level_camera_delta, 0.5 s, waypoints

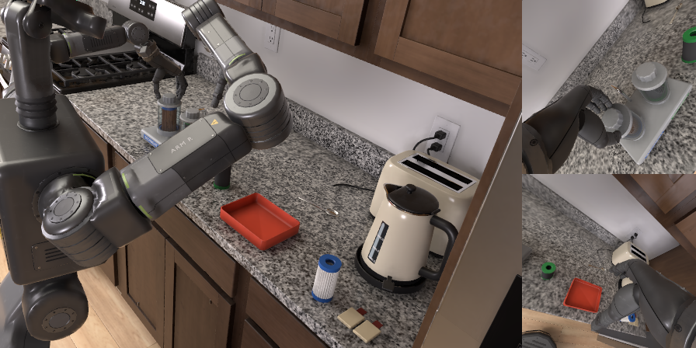R -6 431 1054, 0 100 0, 85 0 52, 96, tips 15 -12 123, 21 106 124, 4 106 125, -13 107 122, -28 104 102. L -232 613 1480, 0 100 -1, -95 -1 -31, 51, tips 15 -13 124, 21 -80 126, 4 -80 126, -12 -80 122, -28 -82 109. Base. Camera 1702, 6 51 86, 99 -11 0

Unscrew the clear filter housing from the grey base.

R501501500500500500500 L500500502500570499499t500500500i500500500m500500500r500500500l500500500 B500500500
